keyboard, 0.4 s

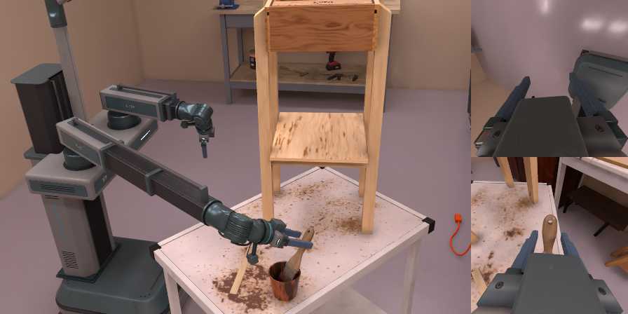R 132 926 1154, 74 53 40, 48 0 -88, 46. L -194 1003 1909, -6 86 51, -8 50 -86, 80. Camera 1096, -3 49 87, 100 7 0

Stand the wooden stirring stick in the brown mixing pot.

R> a21 f3 s7 k1 q1
